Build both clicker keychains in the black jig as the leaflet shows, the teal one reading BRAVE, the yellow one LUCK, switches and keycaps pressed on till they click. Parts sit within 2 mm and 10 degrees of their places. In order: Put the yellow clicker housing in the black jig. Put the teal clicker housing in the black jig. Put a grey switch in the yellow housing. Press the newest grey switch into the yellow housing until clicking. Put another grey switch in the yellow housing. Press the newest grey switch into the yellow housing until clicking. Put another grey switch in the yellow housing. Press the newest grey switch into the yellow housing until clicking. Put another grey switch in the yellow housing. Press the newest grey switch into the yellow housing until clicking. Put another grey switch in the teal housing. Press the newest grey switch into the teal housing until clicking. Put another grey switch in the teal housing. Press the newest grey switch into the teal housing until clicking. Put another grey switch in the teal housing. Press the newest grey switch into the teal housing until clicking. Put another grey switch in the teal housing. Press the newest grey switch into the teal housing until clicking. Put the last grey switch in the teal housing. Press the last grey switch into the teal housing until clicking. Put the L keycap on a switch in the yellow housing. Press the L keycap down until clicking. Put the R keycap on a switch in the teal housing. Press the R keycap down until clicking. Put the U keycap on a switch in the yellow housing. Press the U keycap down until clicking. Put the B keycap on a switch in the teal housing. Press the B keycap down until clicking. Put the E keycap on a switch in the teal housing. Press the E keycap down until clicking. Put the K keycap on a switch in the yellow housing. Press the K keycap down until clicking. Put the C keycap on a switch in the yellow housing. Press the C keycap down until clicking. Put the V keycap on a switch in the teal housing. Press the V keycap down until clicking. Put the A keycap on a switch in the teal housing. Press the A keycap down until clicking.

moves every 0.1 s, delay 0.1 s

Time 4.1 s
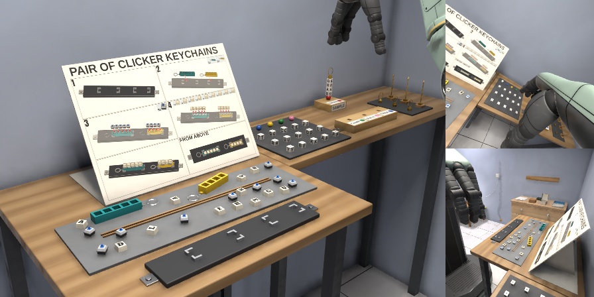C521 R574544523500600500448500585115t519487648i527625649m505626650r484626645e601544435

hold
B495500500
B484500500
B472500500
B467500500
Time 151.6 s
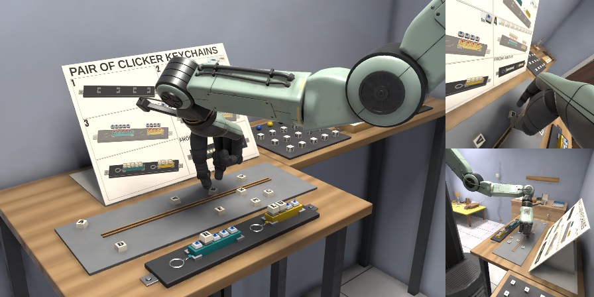C521 R496608483500600500553500585012t519534648i521579650m508552590r487549579e558539414

R500511499
R500509500
R500506500
R500504500i500499500
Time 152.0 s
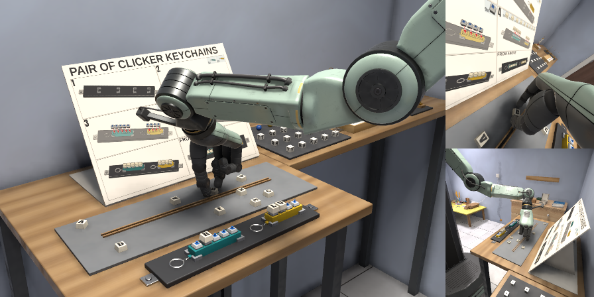C521 R496611483500600500553500585011t519535648i521579650m508552590r487549579e557539415

Rt500503500i500495500
R501503500
Rt501503501i501495500
Rt501504500i501495500
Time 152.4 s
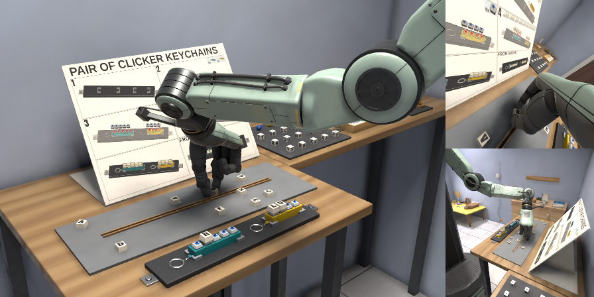C521 R495611483500600500553500585008t518536649i521574650m508552590r487549579e557539415

Rt501505500i500495500
Rt501506500i500495500
Rt501506500i501495500
Rt501507500i500499500
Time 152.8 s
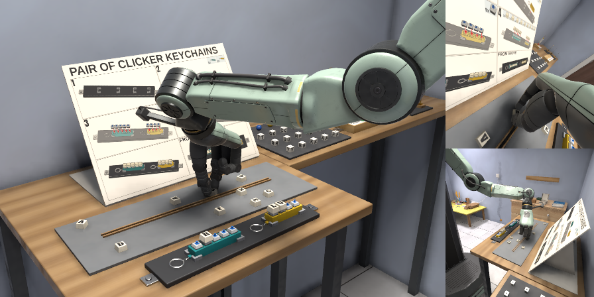C521 R495611483500600500553500585003t519538649i521569651m508552590r487549579e557539415

Rt501504499i501496499
Rt501507498i501494498m500500497r500500497
R502501500i501493498m500500496
R501499500r500500496
R501497500m500500496r500500497
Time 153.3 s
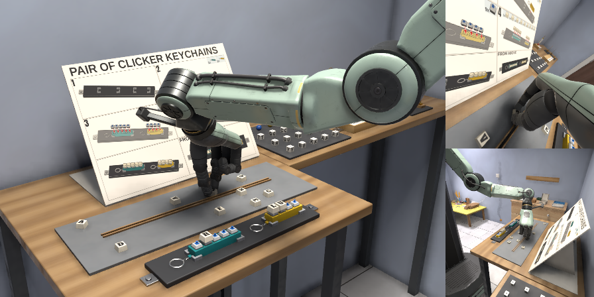C521 R495611483500600500553500585001t519540649i522568651m508552587r487549577e557539415

R500494499t500505498m500500496r500500497
R499489490499495500500i500495498r500501498
R498486480499488500500t500503499i500497499
R498487470500483500500i500499500
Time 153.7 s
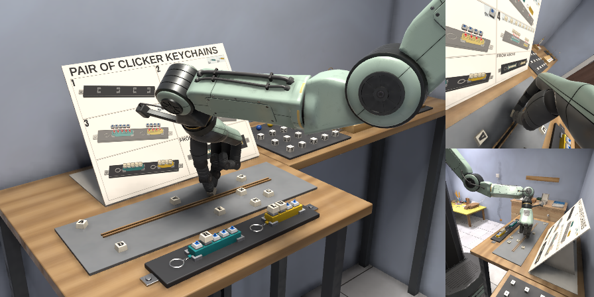C521 R495609482500600499551501586000t520545648i522563649m508552582r487549573e559540413

R497488464500479500500t500497501i499503501m500500507r500499507
R497491469499482500500t500500501i500500501
R498496484499491500500t500502501i500499501
Rt500504500
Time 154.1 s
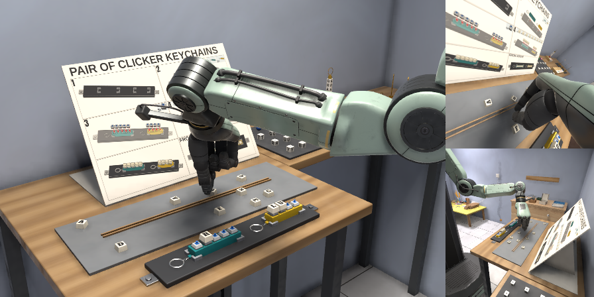C521 R494603468500600499526501597000t519544648i522564650m508552588r487548578e569549403

Rt500505500m500500501
Rt500501500i500498500
Rt501505498i501494498m500500498r500500498
R501499501500502500500t501504499m500500496r500500496
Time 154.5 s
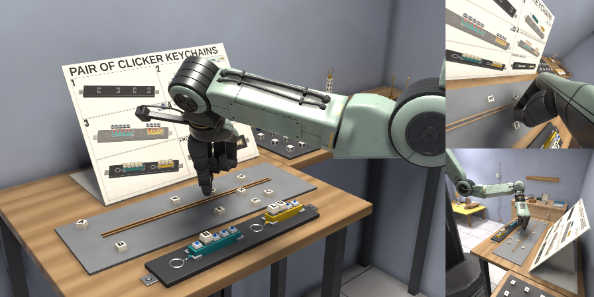C521 R494603467500600499524501597000t519547649i522563651m508552590r487548580e570549403

R504500507500507500500
R507501514501514500500m500500496r500500497
R510503520501521500500t500504499m500500497r500501497
R511504522501524500500m500500497
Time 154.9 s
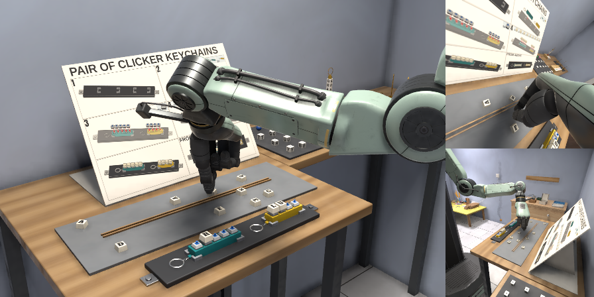C521 R496603470500600499535501594000t520547649i522562650m508552585r487549576e568548405

R510504519500521500500
R508503513500515499500i501496499
R504502506500507499500t501503499
R501502502
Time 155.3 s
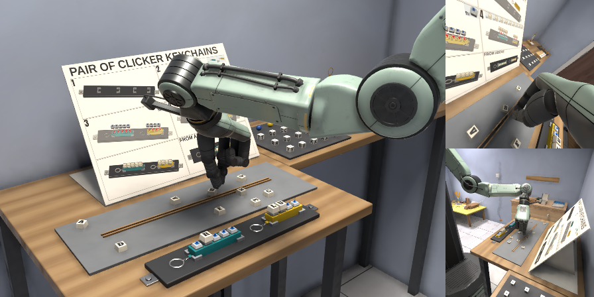C521 R500605479500600500562500578000t519547649i523562650m508552582r487549573e560541412

R500506500t500503499
R500510500i500497499
R499510500
R499508500
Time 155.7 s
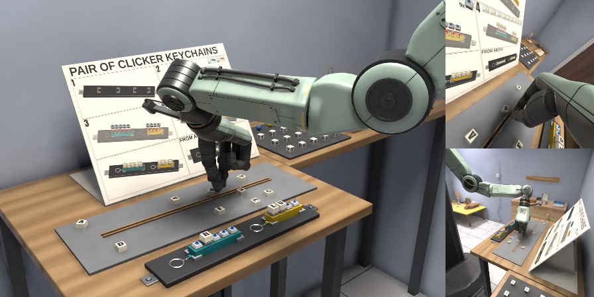C521 R500608479500600500562500578000t519547649i523562650m508552582r487549573e560541412

R500505500i501497499
R500503500
R498501502
R495500504
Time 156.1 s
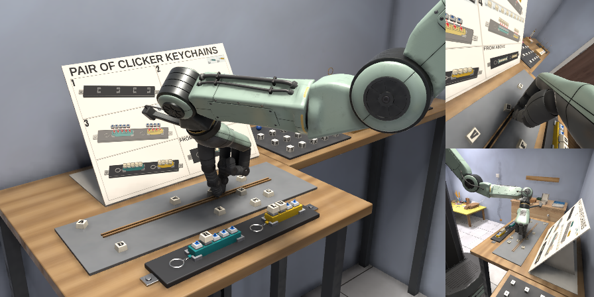C521 R500611479500600500562500578000t519547649i523562650m508552582r487549573e559540413

R493500506
R492500507
R491499507
R493500505i500496499
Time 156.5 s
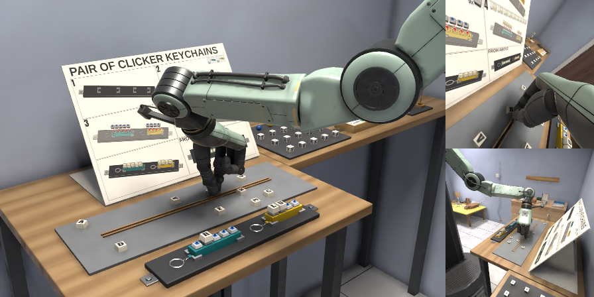C521 R497611481500600500562500578000t519547649i523562650m508552582r487549573e556538415

Rt501507497i501492497m500500499r500500498
R500499500m500500497r500501497
R502498498t501506498i501494498m500500496r500501497
R503496498t501507498i501493498r499501497
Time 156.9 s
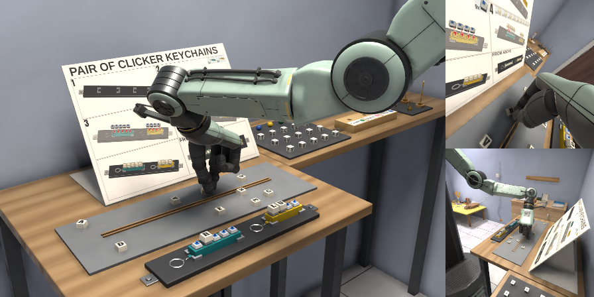C521 R495610482500600500562500578000t519547648i523561650m508552580r487550571e554536416

R502491498t501508498m500501498
R501487499m500501498r500501498
R500487500
R501490500m500501498r500501499
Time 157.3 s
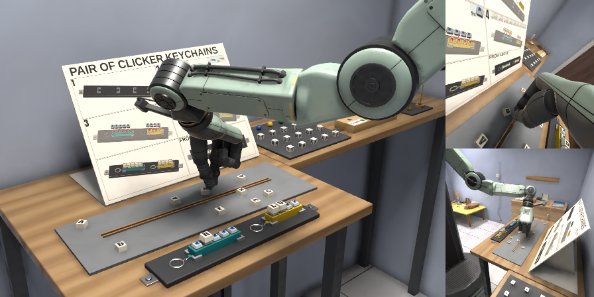C521 R496606482500600500562500578000t519547648i523561650m508553577r486551568e556537415

R500495500t501507498
Rt500503499i500498499m500500501r500499501
Rm500499504r500498503
Rt500503499i500499500m500499505r500498504
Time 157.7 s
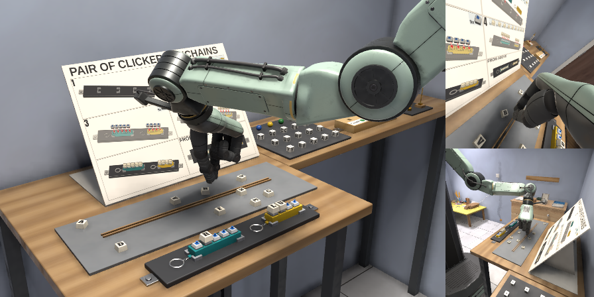C521 R496604482500600500562500578000t519547649i523561650m508554576r486552568e556538415

Ri500501500m500499505r500499505
Rt500504499m500499505r500499504
Rr500499503
Rm500500503r500500502
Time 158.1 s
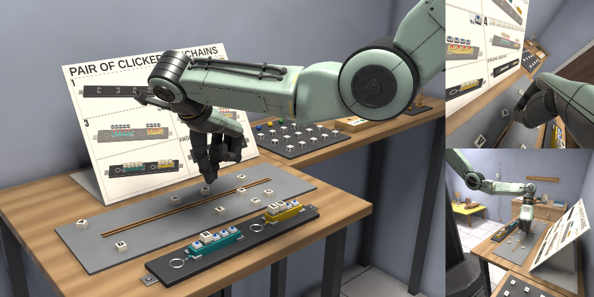C521 R496604482500600500562500578000t519545649i523560650m508552583r486549574e556538415

Rt500503499
Rr500500501
hold
Ri500502500
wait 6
Ri500502500
hold
Rt500503498i500503500
hold
Rt500504498i500502500m500500499r500500499
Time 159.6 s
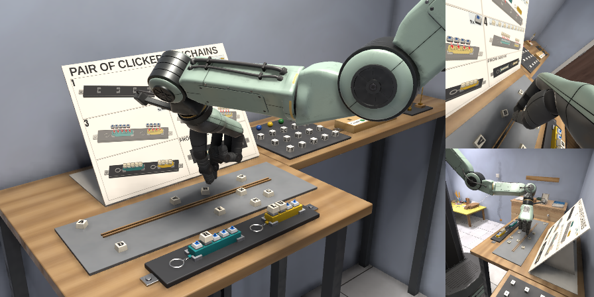C521 R496604482500600500562500578000t519544648i523560650m508552585r486549576e556538415

hold
R499500501500495500500t500501500i500505501
R498500502500489500500t500494500i498516503m500500503r500500502
R497500502500480500500t500488500i498521502m500500505r500500504
R495500502500472500500i497520501r500500504
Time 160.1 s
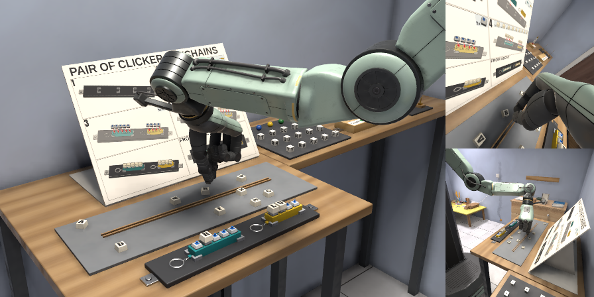C521 R495604482500600500556500583000t519543648i523562650m508552585r486549575e557539414

R494502503501469501500i498513499
R494505504501468501500t500498500i499503498
R496506503500474501500i500499499
R497505502500482501500t501501501
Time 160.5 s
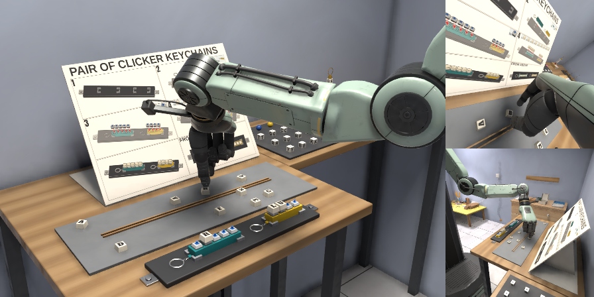C521 R493605483501600500514500599015t519533648i521582651m508552590r486549579e568546410

R498503501501489501500
Ri499500500
R500500500t500501500
hold
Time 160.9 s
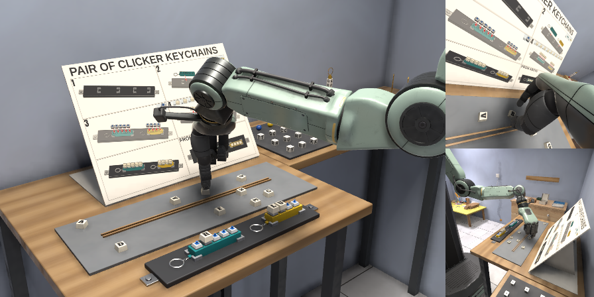C521 R492607484500600501495499600013t520534649i520580650m508552590r486549579e572548409

R500501500
R500505500
R500509500
R500511500
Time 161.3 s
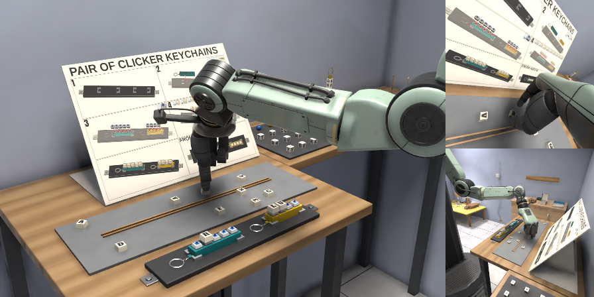C521 R492609484500600500496500600013t519534649i520580650m508552590r486549579e572548409

R500510500
R500507500499500500500
R500504500
R500502500500500500500
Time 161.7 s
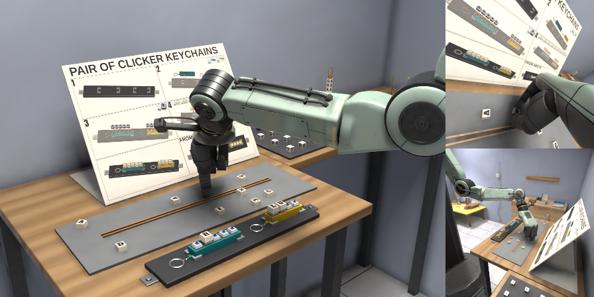C521 R492612484500600500496500600012t520535649i520580650m508552590r486549579e571548409

Rt500502500i500498500
Rt500505499i501494499m500500497r500500498
Rt500499500i500499500m500500501r500500501
Rt500499500i500498500m500500501
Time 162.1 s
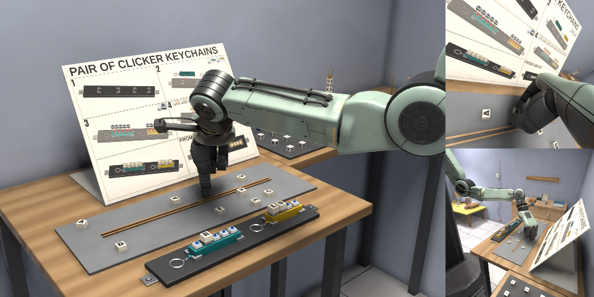C521 R492612484500600500496500600009t520537648i521578650m508552589r486549579e571548409

Rt500502500i501496500
Ri501495500
R500502500i501493499
Rt500503500i501493499
Ri501493499
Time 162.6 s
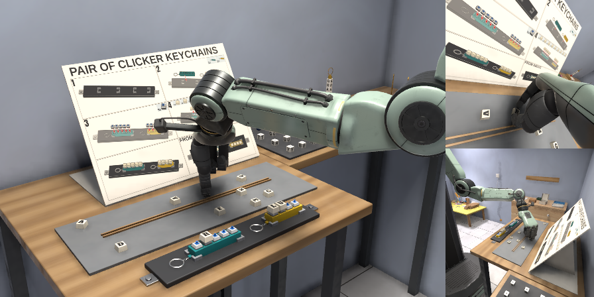C521 R492612484500600500496500600006t520539648i521576651m508552590r486549580e571548409

Rt500503501i501494500
Rt500503501i501494500
Rt499499500i500497499
Rt500503499i501494498m500500499r500500498
